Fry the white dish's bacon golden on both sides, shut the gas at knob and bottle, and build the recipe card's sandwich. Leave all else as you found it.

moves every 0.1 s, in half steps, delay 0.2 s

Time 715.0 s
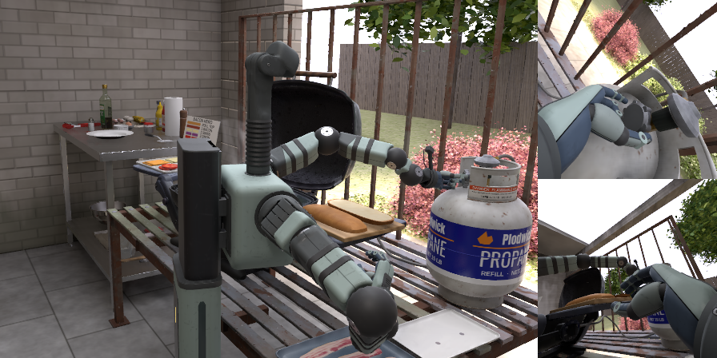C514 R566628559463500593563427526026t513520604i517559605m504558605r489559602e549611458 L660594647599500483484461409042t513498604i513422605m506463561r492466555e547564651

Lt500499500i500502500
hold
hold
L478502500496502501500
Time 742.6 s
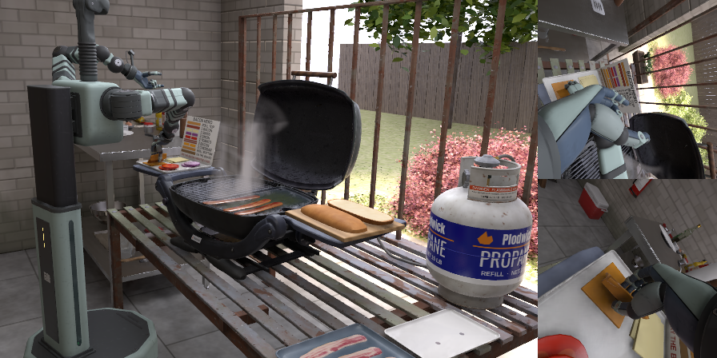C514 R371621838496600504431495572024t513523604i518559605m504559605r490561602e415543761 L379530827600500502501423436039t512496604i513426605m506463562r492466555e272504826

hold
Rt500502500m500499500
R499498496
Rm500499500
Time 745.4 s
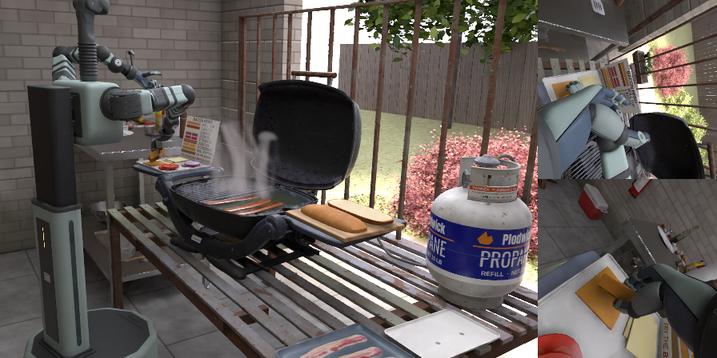C514 R371617837496600504431495572016t513525604i518554605m504553605r490560602e416540761 L379530827600500502501423436039t512496604i513426605m506463562r492466555e272504826

hold
R499502496t500501500
R499506496t499500500
R500510498t499499500
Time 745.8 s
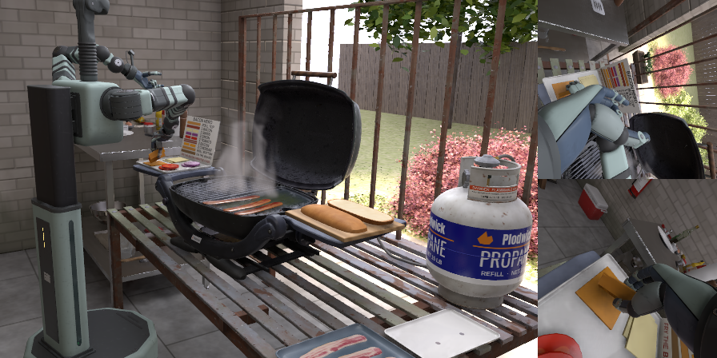C514 R371617837496600504431495572015t513526604i518554605m504553605r490560602e416540761 L379530827600500502501423436039t512496604i513426605m506463562r492466555e272504826

R500510498
R499510496
R499510496
R499508496
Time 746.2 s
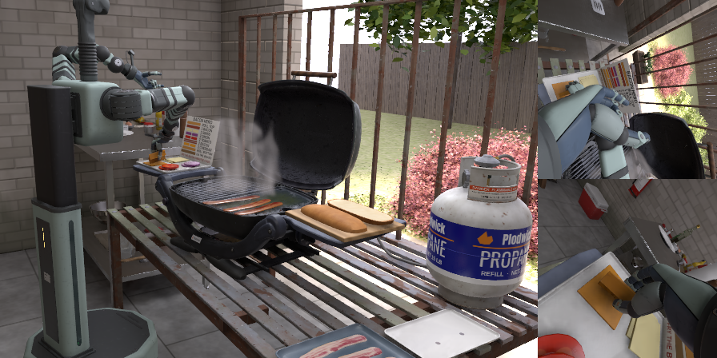C514 R371620837496600503431495572016t513524604i518554605m504553605r490560602e416541761 L379530827600500502501423436039t512496604i513426605m506463562r492466555e272504826

R500504498
R500502498
hold
hold
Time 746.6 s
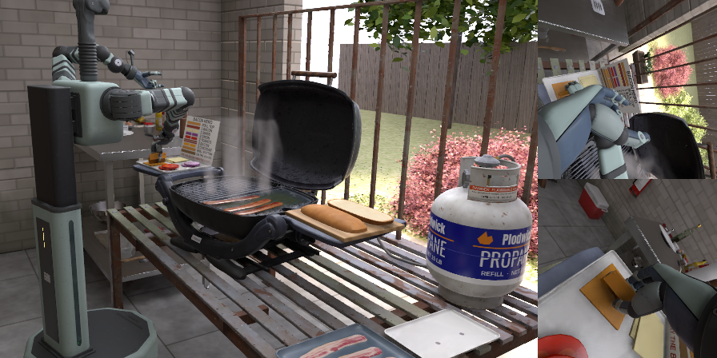C514 R371621838496600504430495572016t512524604i518554605m504553605r490560602e415542761 L379530827600500502501423436039t512496604i513426605m506463562r492466555e272504826

hold
R501500496
R501502496
R501504496
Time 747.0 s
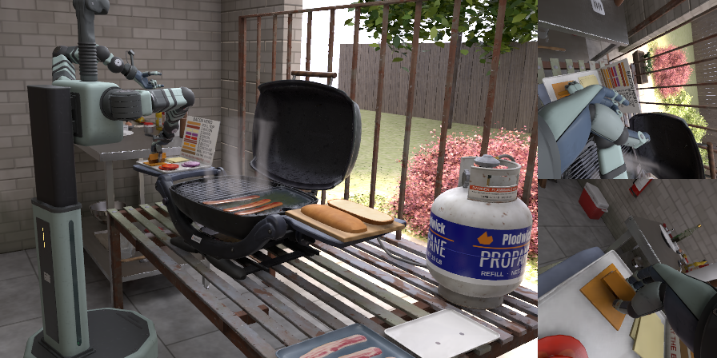C514 R371621837496600504431495572016t512524604i518554605m504553605r490560602e415543761 L379530827600500502501423436039t512496604i513426605m506463562r492466555e272504826

R500504498
R500504498
R499504496
hold
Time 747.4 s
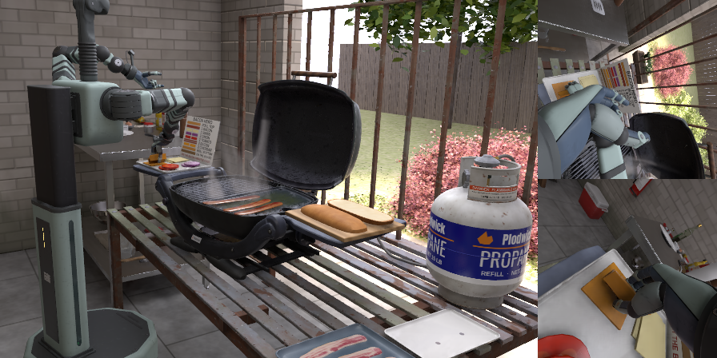C514 R371622838496600504431495572016t512524604i518554605m504553605r490560602e415543761 L379530827600500502501423436039t512496604i513426605m506463562r492466555e272504826

hold
hold
hold
R502498498
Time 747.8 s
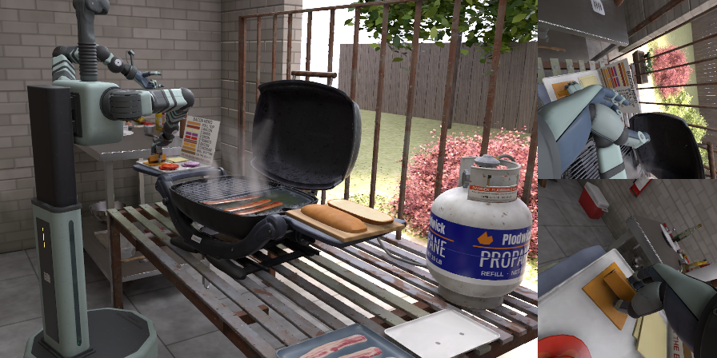C514 R371623837496600504431495572016t512525604i518554605m504553605r490560602e415543761 L379530827600500502501423436039t512496604i513426605m506463562r492466555e272504826

Rt500499500i500501500m500501500r500501500
hold
Rt500498500i500502500m500502500r500502500
Rt500498500i500502500m500502500r500502500
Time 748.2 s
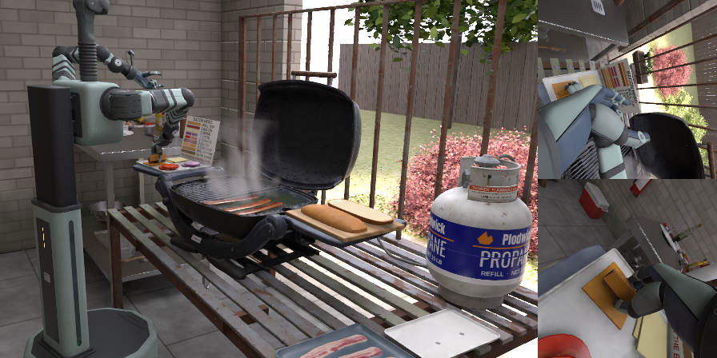C514 R371623837496600503430495572017t512524604i518555605m504554605r490561602e415543761 L379530827600500502501423436039t512496604i513426605m506463562r492466555e272504826

Rt500494500i500505500m500505500r500505500
Rt500489500i500509500m500510500r500508500
Rt500486500i500510500m500510500r500508500
Rt501487500r500505500
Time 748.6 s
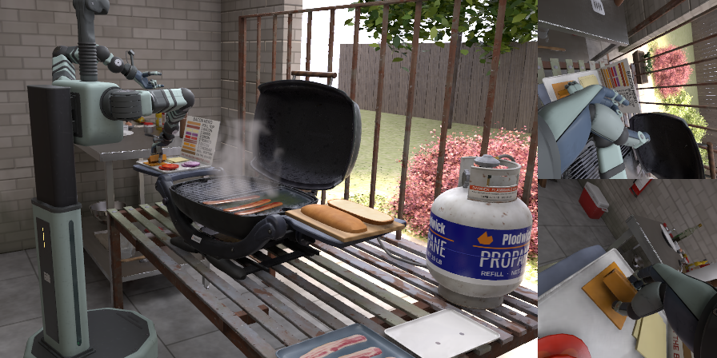C514 R371622837496600504431495572032t512517604i518562605m503561605r490567602e415543761 L379530827600500502501423436039t512496604i513426605m506463562r492466555e272504826

Rt501490499m500504500r500501500
Rt501494499r500499500
Rt500501500r500498500
Rt500504501i500498500m500499500r500499500
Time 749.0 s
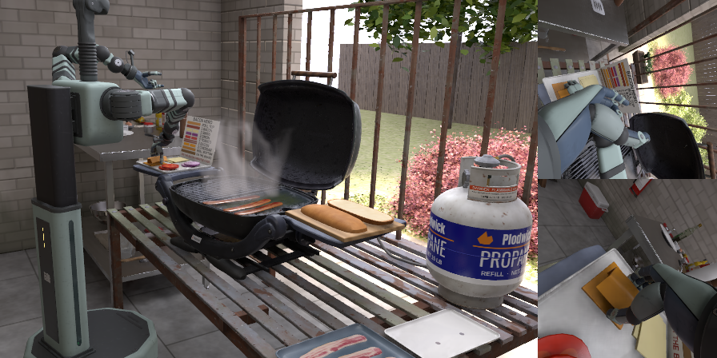C514 R371622837496600504431495572048t513506604i518567605m503566605r490570602e415543761 L379530827600500502501423436039t512496604i513426605m506463562r492466555e272504826

Rt500507501m500499500r500501500
Rt500496501i500508501m500509501r500510500
Rt500482498i500522498m500523499r500520499
Rt500476496i500528496m500524499r500522498
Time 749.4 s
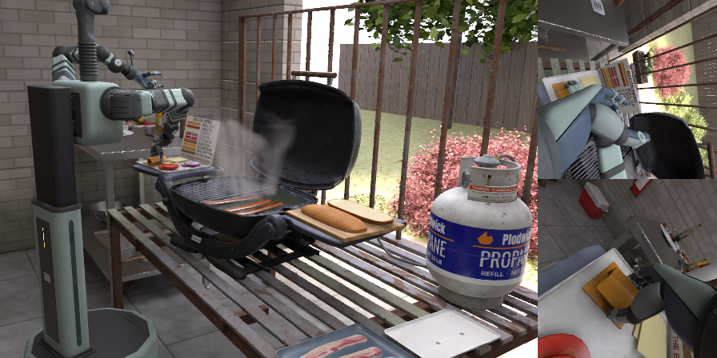C514 R371622837496600504431495572046t513508605i518567605m503567605r490571602e415543761 L379530827600500502501423436039t512496604i513426605m506463562r492466555e272504826

Rt500479495m500521496r500519496
Rt500489496
R499498496t500496498r500505498
hold
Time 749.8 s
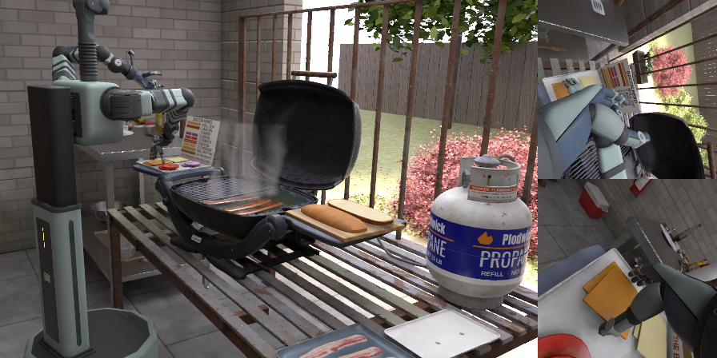C514 R371623837496600504431495572080t513484600i518595601m503595602r490595599e415543761 L379530827600500502501423436039t512496604i513426605m506463562r492466555e272504826

hold
hold
hold
hold
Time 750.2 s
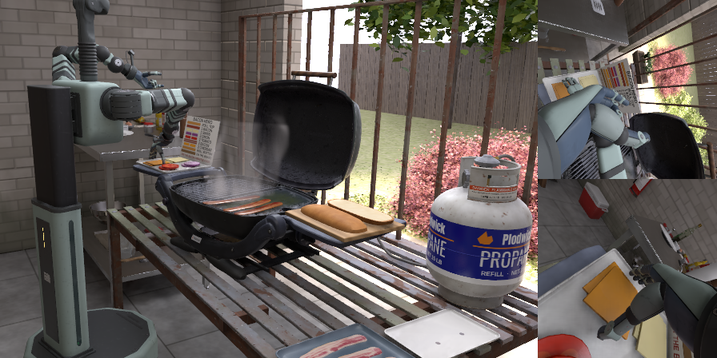C514 R371622837496600504431495572080t513484600i518595601m503596602r490596599e415543761 L379530827600500502501423436039t512496604i513426605m506463562r492466555e272504826

hold
hold
hold
hold
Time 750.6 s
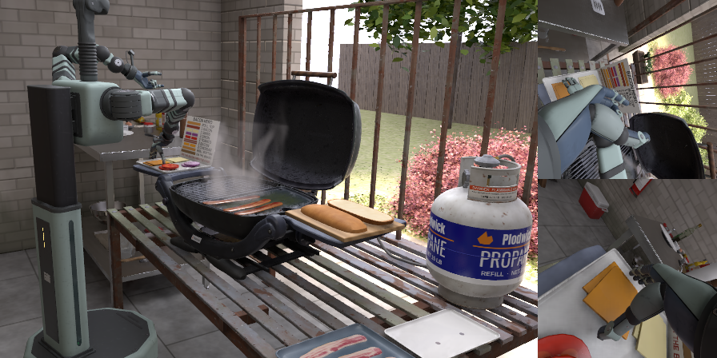C514 R371622837496600504431495572080t513484600i518595601m503596602r490596599e415543761 L379530827600500502501423436039t512496604i513426605m506463562r492466555e272504826

hold
hold
hold
hold
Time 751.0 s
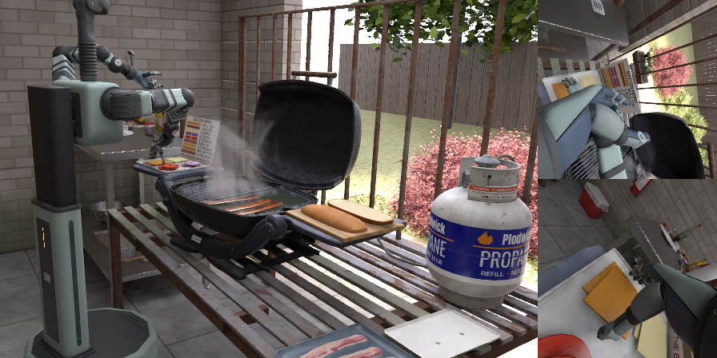C514 R371622837496600504431495572080t513484600i518595601m503596602r490596599e415543761 L379530827600500502501423436039t512496604i513426605m506463562r492466555e272504826

hold
hold
hold
hold
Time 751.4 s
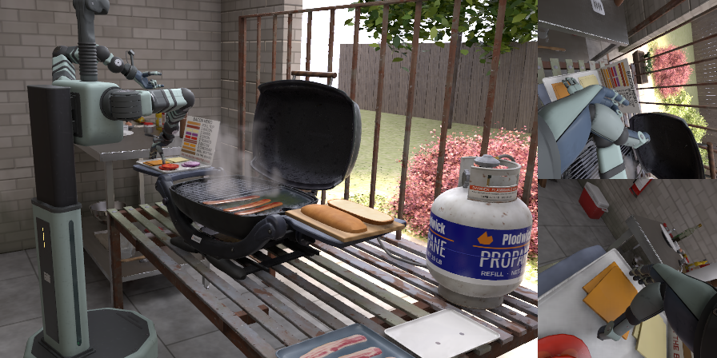C514 R371622837496600504431495572080t513484600i518595601m503596602r490596599e415543761 L379530827600500502501423436039t512496604i513426605m506463562r492466555e272504826

R500502498500502500500
R500506498500502498500
R501504496500502498500
R501500496
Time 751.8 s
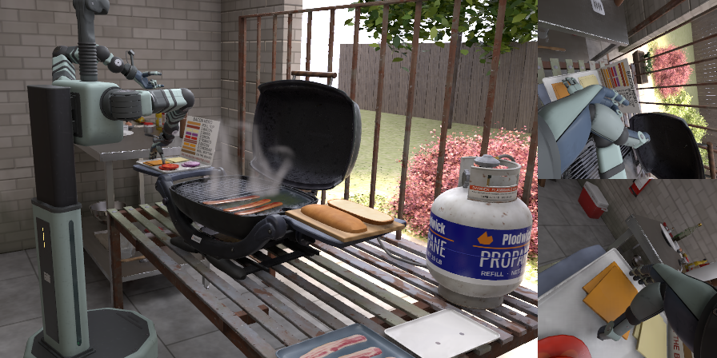C514 R371623838497600503431496572080t513484600i518595601m503596602r490596599e415544762 L379530827600500502501423436039t512496604i513426605m506463562r492466555e272504826

hold
hold
Rt500503502i500495503m500497502r500497502
Rt500506504i500492504m500493504r500494503
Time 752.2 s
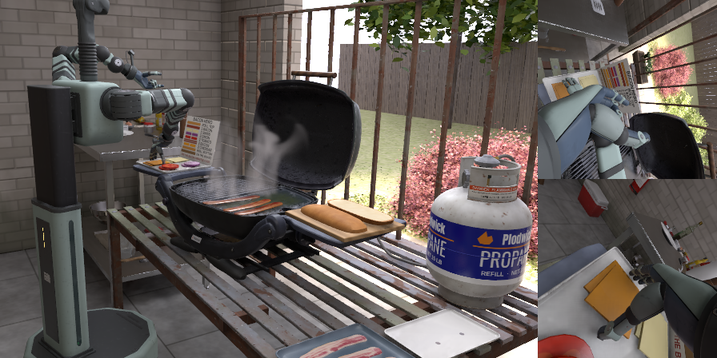C514 R371624837497600503432496573080t513484600i518595601m503596602r490596599e415544762 L379530827600500502501423436039t512496604i513426605m506463562r492466555e272504826

Rt500509504i500489504m500490503r500490503
Rt500511503i500494502m500488501r500489502
Rt500506502i500497501m500499500r500493501
Rt500502501i500497501m500501501r500495500
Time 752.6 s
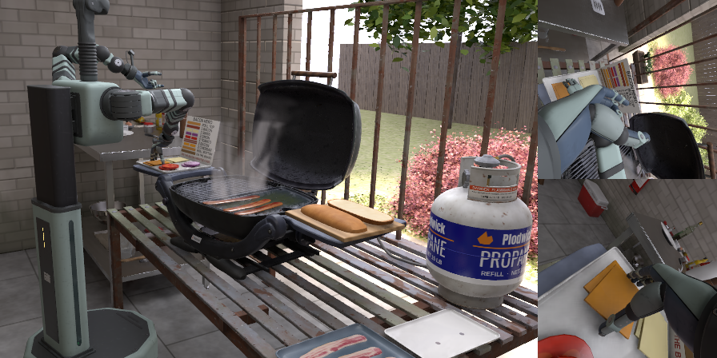C514 R371623837497600503432496573080t512490603i518586605m503587605r490587602e415544762 L379530827600500502501423436039t512496604i513426605m506463562r492466555e272504826

Rt500505502i500494502m500501501
Rt500508502i500492502m500497501r500499500
Rt500510502r500498500
R501500496t500510502i500492501
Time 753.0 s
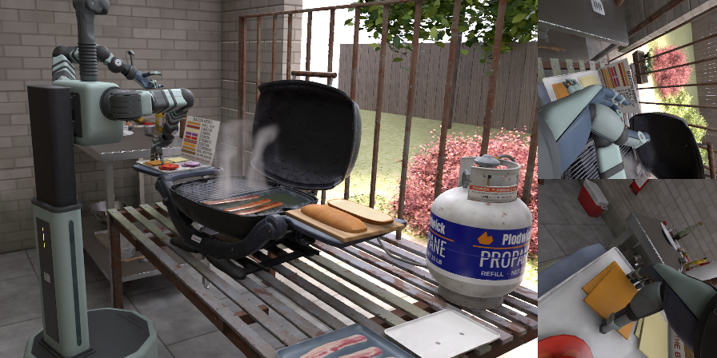C514 R371623837497600503432496573080t513492604i518585606m503587606r490583602e415544762 L379530827600500502501423436039t512496604i513426605m506463562r492466555e272504826

R503500493m500495500
Rt500505501i500494500m500495500r500497501
R503498493m500494500
R503498493t500506501
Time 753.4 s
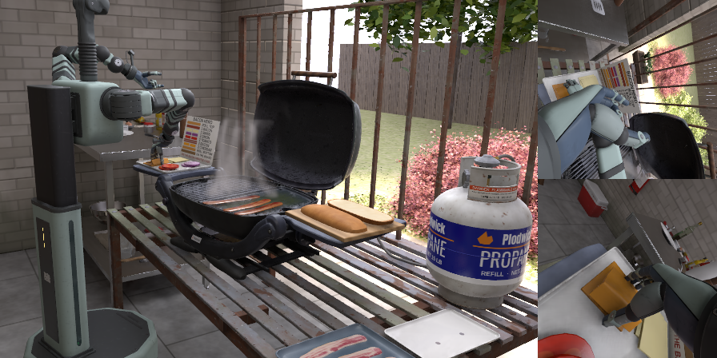C514 R372623837497600503432496573072t513497605i518579606m503586606r490581602e415544761 L379530827600500502501423436039t512496604i513426605m506463562r492466555e272504826

R503498493
R501498496t500506501i500498500m500497500
R500498498i500498500
Rt500506501i500497500m500498500
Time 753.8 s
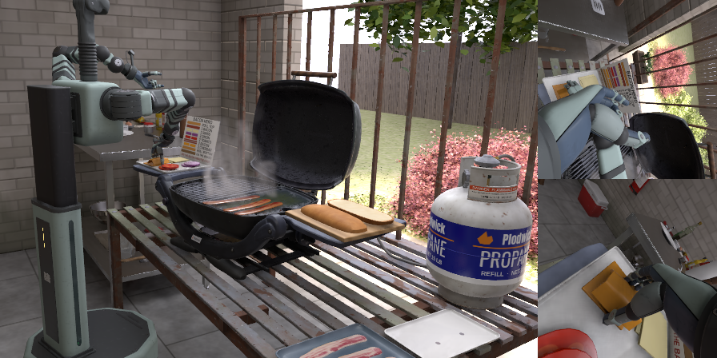C514 R372623836497600503432496573066t513500606i518576606m503582606r490579603e416543761 L379530827600500502501423436039t512496604i513426605m506463562r492466555e272504826

Rm500498500
Rt500502500i500499500
Rm500499500r500501500
R499498496500500502500t500499500
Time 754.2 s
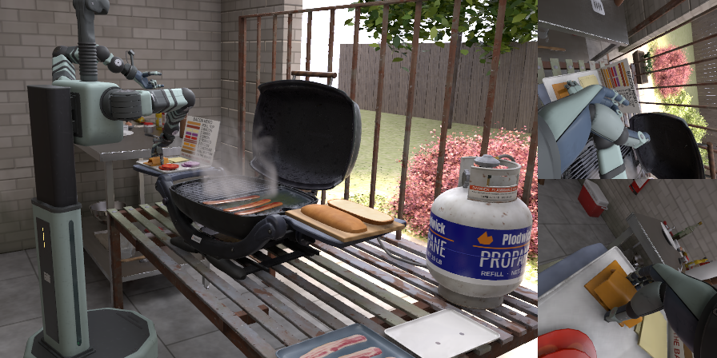C514 R372623836497600503432496573060t513504606i518575606m503580606r490579603e416543761 L379530827600500502501423436039t512496604i513426605m506463562r492466555e272504826

R499496496t500498500
R500492498t500497499i500501499
R502492498m500501500r500501500
R501492496
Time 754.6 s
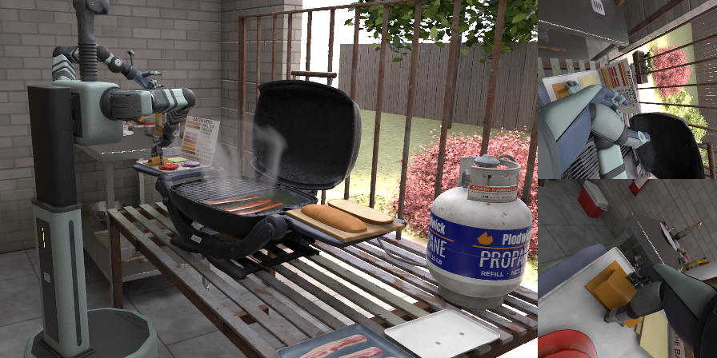C514 R372622837496600503432495573063t513502606i518575606m503579606r490580603e416543761 L379530827600500502501423436039t512496604i513426605m506463562r492466555e272504826

R499492496502500500500t500500499m500499500
R500492498t500501500i500499500r500501499
R502494498t500502500i500498500
R502494498t500503500i500497500m500498500
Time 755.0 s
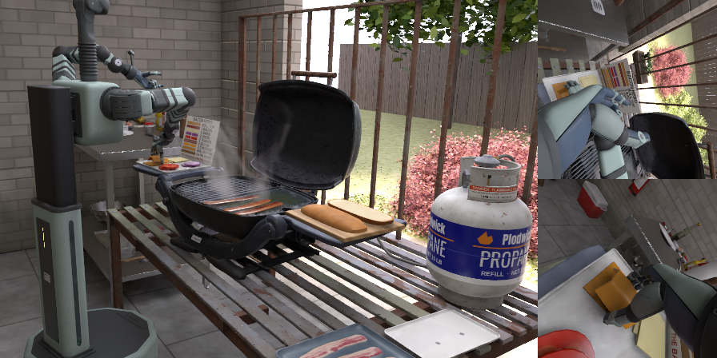C514 R372621836497600504432495573064t513501605i518576605m503579606r490581603e417542760 L379530827600500502501423436039t512496604i513426605m506463562r492466555e272504826

R500492498r500499500
R499492496500500502500
R499496496t500502500i500498500m500498500
Rt500502500i500498500r500499500
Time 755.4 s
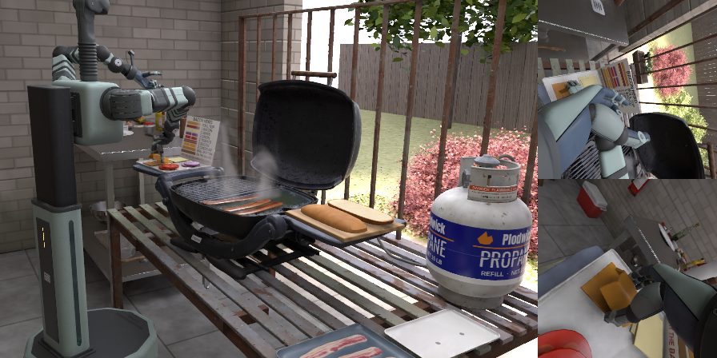C514 R372620836496600504432494573060t513503605i518574605m503577606r490580602e417541760 L379530827600500502501423436039t512496604i513426605m506463562r492466555e272504826

Rt500502500i500498500m500498500
Rt500502500i500498500
hold
Rt500499500i500502501m500501500r500499500
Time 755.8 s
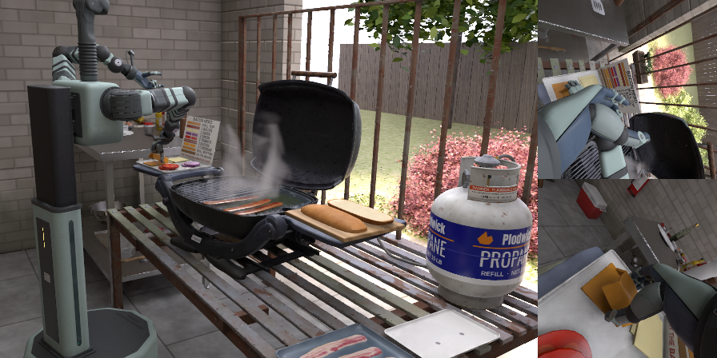C514 R372620837496600504432494573057t513504605i518572605m503576606r490580602e417542760 L379530827600500502501423436039t512496604i513426605m506463562r492466555e272504826

Rt500497500i500505501m500502500
Rt500496500i500506500m500503500
hold
Rt500497499
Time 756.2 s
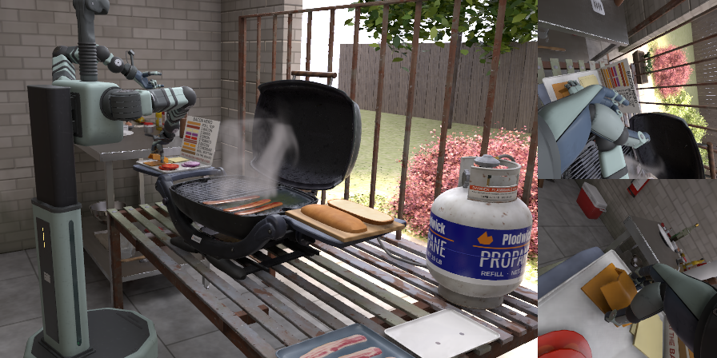C514 R372620837496600504432494573062t513502605i518577606m503577606r490579602e417542760 L379530827600500502501423436039t512496604i513426605m506463562r492466555e272504826

Rr500499500
Rt500503500i500498500m500498499r500495500
Rm500498500r500494500
Rt500505501i500497500m500498500r500494500
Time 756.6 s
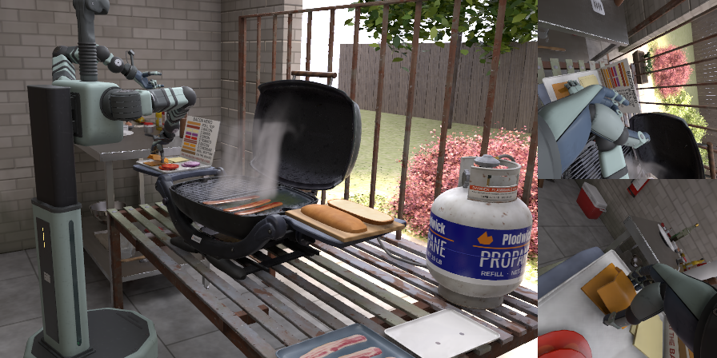C514 R372620837496600504432494573065t513500604i518578605m503577605r490576602e417542760 L379530827600500502501423436039t512496604i513426605m506463562r492466555e272504826

Rm500498500
Rt500505500i500497500m500498500r500498500
Rt500505500i500497500
Rt500505500i500496500m500498500r500499500
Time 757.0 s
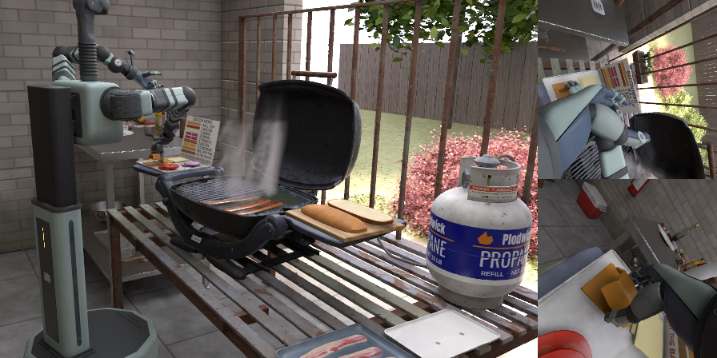C514 R372620837496600504432494573059t513504605i518576605m503575605r490572602e417542760 L379530827600500502501423436039t512496604i513426605m506463562r492466555e272504826

Rt500505500i500496500m500497500r500497500
Ri500496500m500497500
Rt500504500i500496500m500496500r500496500
R501500496t500504500i500496500m500496500r500496500
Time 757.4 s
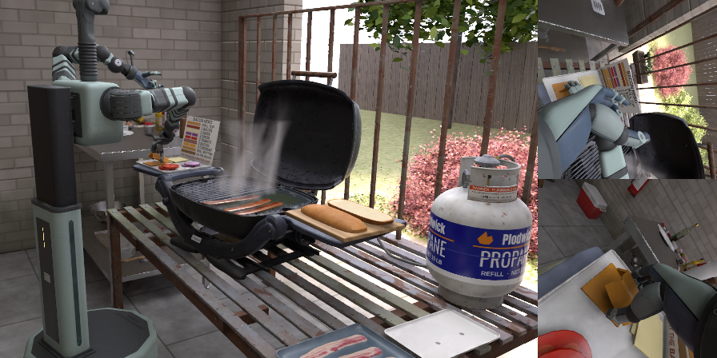C514 R372620837496600504432494573051t513509605i518572605m503573605r490570602e417542760 L379530827600500502501423436039t512496604i513426605m506463562r492466555e272504826

Rt500505499i500496500m500496500r500496500
Rt500505499i500496500m500497500r500496500
Rt500505499i500496500m500496500r500496500
Rt500505500i500495500m500496500r500496500
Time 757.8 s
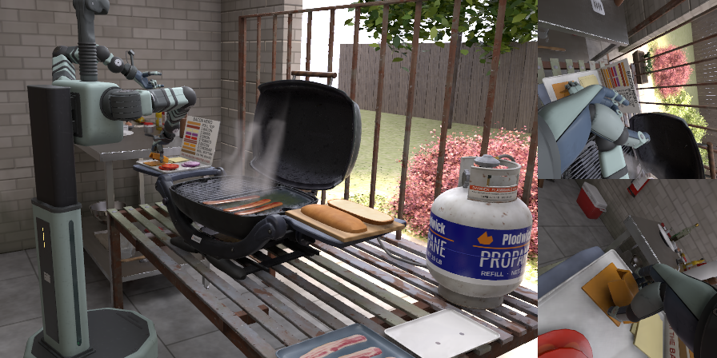C514 R372620836496600504432494573041t513514604i518568605m503568605r490565602e417542760 L379530827600500502501423436039t512496604i513426605m506463562r492466555e272504826

Ri500495500m500496500r500496500
R500498498t500504500m500496500r500496500
Ri500497500r500496500
Ri500497500m500497500r500496500
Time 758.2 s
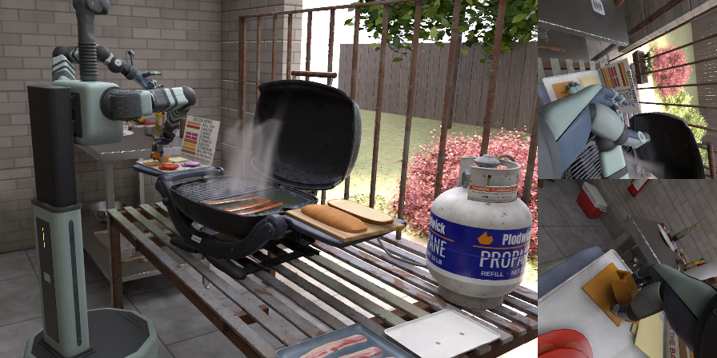C514 R372620837496600504432494573033t513518604i518563605m503563605r490561602e417542760 L379530827600500502501423436039t512496604i513426605m506463562r492466555e272504826

Rt500502500m500497500r500496500
Rt500503500i500497500
Rm500498500r500497500
Rt500503500i500497500m500498500r500497500
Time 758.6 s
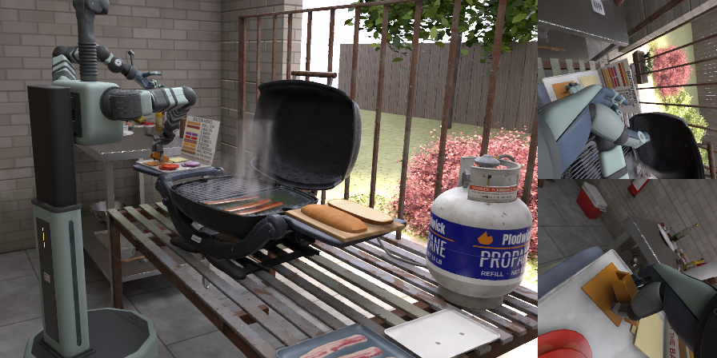C514 R372620837496600504432494573029t513519604i518560605m503560605r490557602e417542760 L379530827600500502501423436039t512496604i513426605m506463562r492466555e272504826

Rt500503500m500497500r500497500
hold
Ri500498500r500497500
Rm500498500r500497500
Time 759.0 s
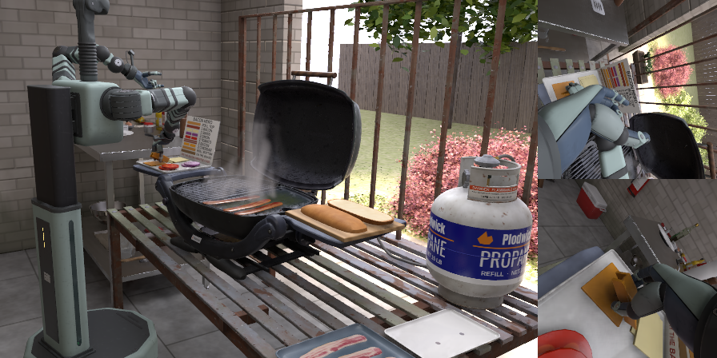C514 R372620837496600504432494573023t513522604i518558605m504557605r490554602e417542760 L379530827600500502501423436039t512496604i513426605m506463562r492466555e272504826

hold
R498500498t499499500i500501500m500501500r500501500
R496502501t499489501i500511501m500512501r500509502
R494502503t499479501i500522501m500520501r500522501
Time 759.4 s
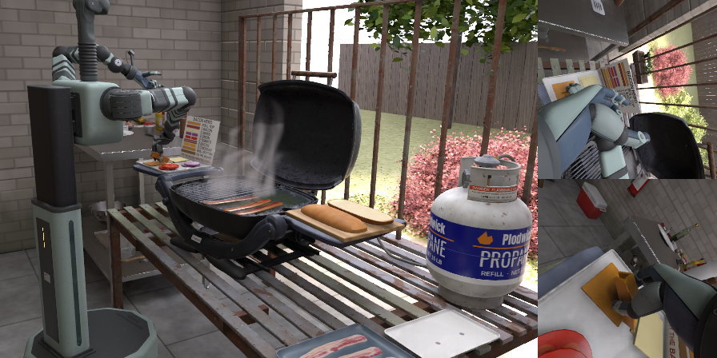C514 R372621837496600504432494573023t513521605i518557605m504557605r490553602e417542760 L379530827600500502501423436039t512496604i513426605m506463562r492466555e272504826

R494502503t500477500i500523500m500521501r500525500
R492504503t500480498m500517499
R492504503t500491499r500512498
R494502501t500497499i500502499
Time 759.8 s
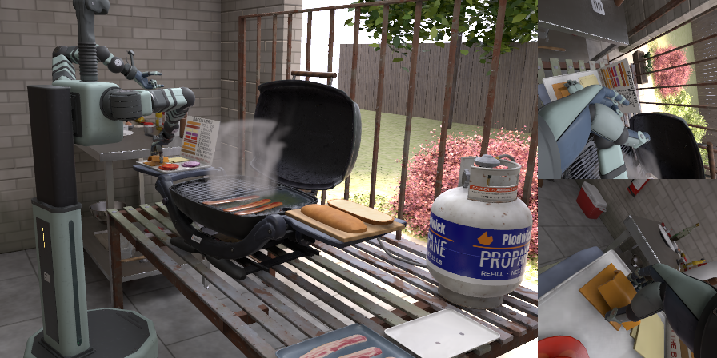C514 R371622838496600504432494573067t512499605i518580606m503578606r490577603e415543761 L379530827600500502501423436039t512496604i513426605m506463562r492466555e272504826

R498502498
hold
R502500498
R502502498t500501500
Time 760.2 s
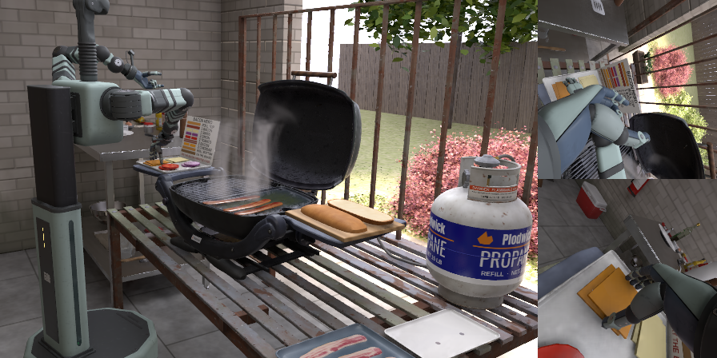C514 R370622839496600504432494573074t512496604i518582605m503582605r490582602e414543762 L379530827600500502501423436039t512496604i513426605m506463562r492466555e272504826

hold
R499502496m500499500
R499504496
hold
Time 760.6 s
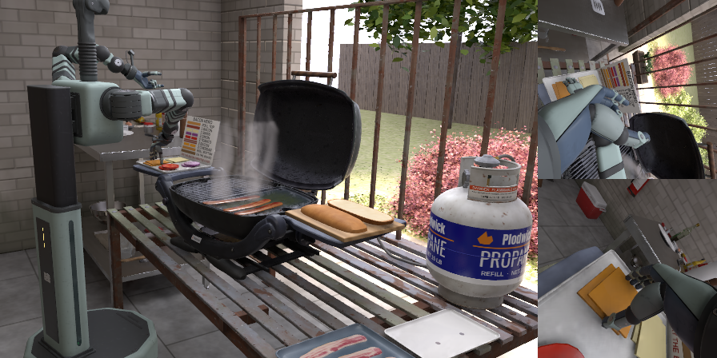C514 R370622839496600505432494573074t512496604i518582605m503583605r490582602e414544762 L379530827600500502501423436039t512496604i513426605m506463562r492466555e272504826

Rt500501501
hold
hold
Rt501502500m500499501
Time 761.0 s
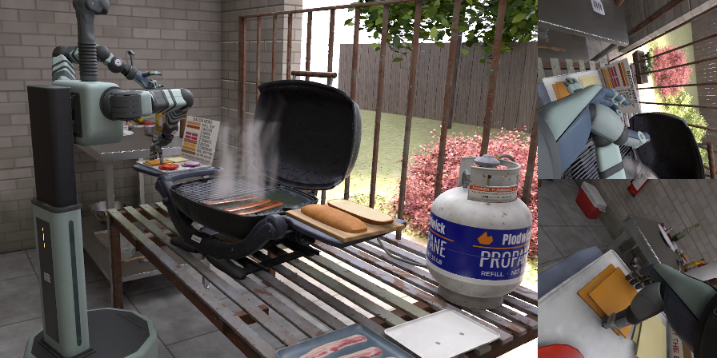C514 R370622839495600505432493573074t512496605i518582605m503583605r490582602e414544762 L379530827600500502501423436039t512496604i513426605m506463562r492466555e272504826

hold
hold
hold
Rm500498501
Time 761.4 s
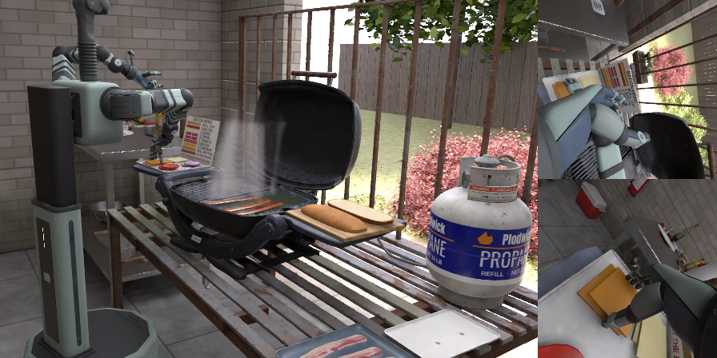C514 R370622839495600505432493573073t513496604i518582605m503583605r490582602e414544762 L379530827600500502501423436039t512496604i513426605m506463562r492466555e272504826

Rr500501500
R499500496t500497500i500504500m499502501r500504500
R501496496t500493499i500507499m499507501r500508500
R501492496t500489497i500510497m499512498r500510498e500500500
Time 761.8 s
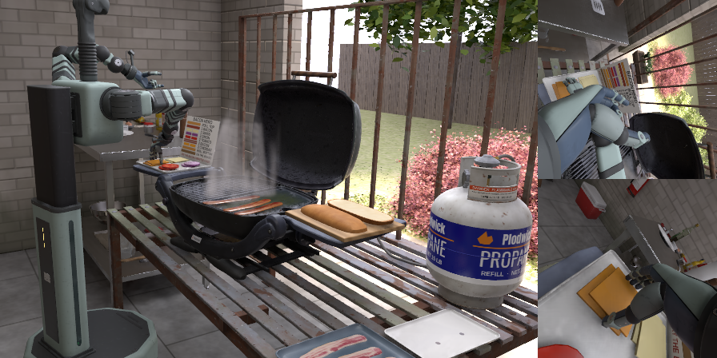C514 R370622839495600505432494573076t513495604i518585605m503584606r490585602e414544762 L379530827600500502501423436039t512496604i513426605m506463562r492466555e272504826

R500486498t500489496i500509496m500514496r500510497
R499484496m501507496
R499480496
R502480498t500499499
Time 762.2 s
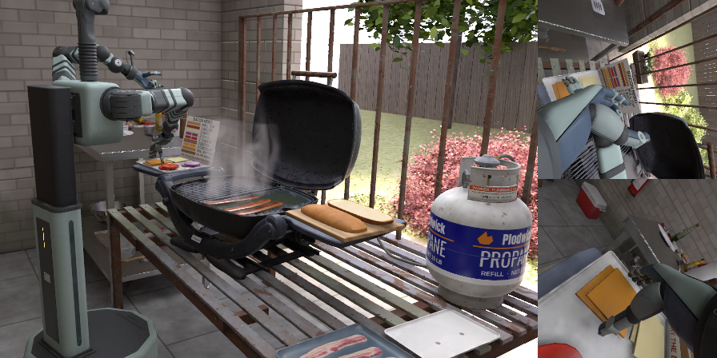C514 R370620839496600504432494573080t513485601i518594602m503597603r490595600e415543762 L379530827600500502501423436039t512496604i513426605m506463562r492466555e272504826

R502482498
R500490498
hold
R499498496
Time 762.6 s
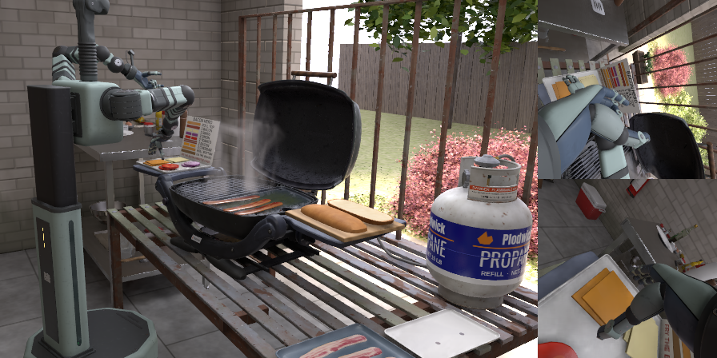C514 R370617839496600504432494573080t513484600i518595601m504596602r490596599e415540761 L379529827600500502501423436039t512496604i513426605m506463562r492466555e272504826

hold
hold
R500506500500506498500t500501501i500499501m500498501r500498501
R499514504497510496500t500505503i500495503m500495503r500495503
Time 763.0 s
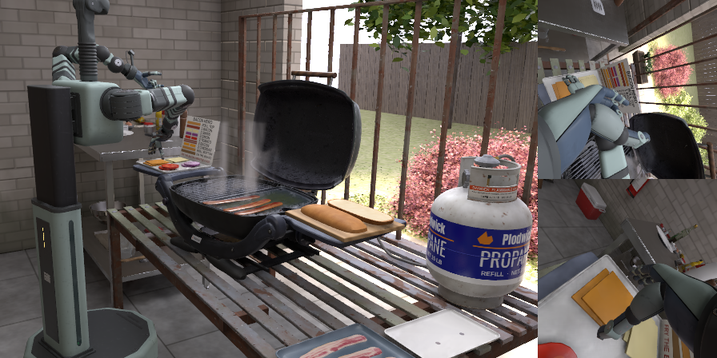C514 R370617839496600504432494573080t513484600i518595601m504596602r490596599e415540761 L379530827600500502501423436039t512496604i513426605m506463562r492466555e272504826

R499516504495512495500t500508504i500492504m500492503r500491503
R499514504497512496500t500510503i500489503m500490502r500489502
R498508502t500511502i500488502m500489501r500489501
R500502498500502498500t500506502i500497501m500499501r500496500
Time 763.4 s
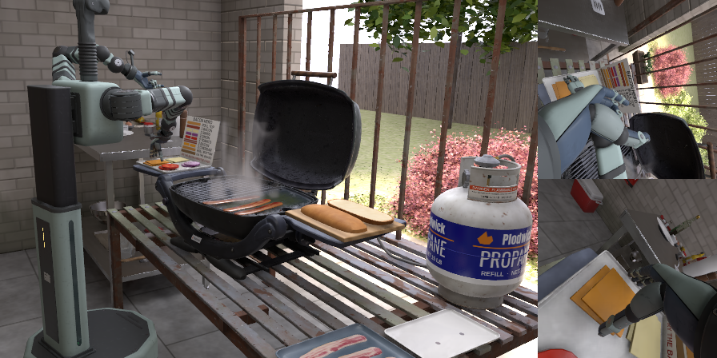C514 R370620840499600502438498578080t513490603i518588605m504589605r490588602e412542763 L379530827600500502501423436039t512496604i513426605m506463562r492466555e272504826

Rt500519503i499492502m500496501r500498500
R499498496500500500500t500494499i500498500m500498500r500499500
Rt500495499r500497500
Rt500493498m500497499r500498500
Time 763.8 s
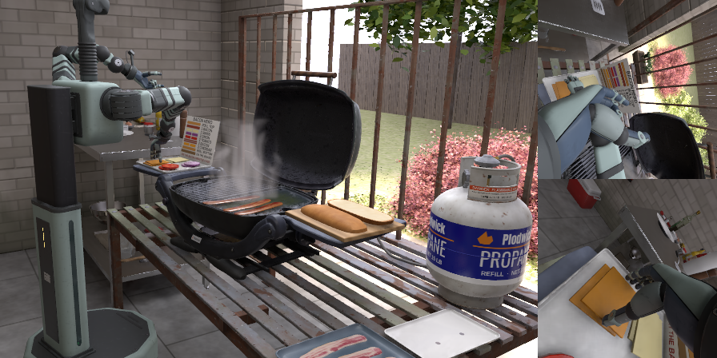C514 R370621840499600502439498579067t513500606i517578606m504582606r490582602e412542763 L379530827600500502501423436039t512496604i513426605m506463562r492466555e272504826

Rt500501499
R502500498
R502502498t500508501i500495500m500497500
R499504496t501526500i499485500m500491500
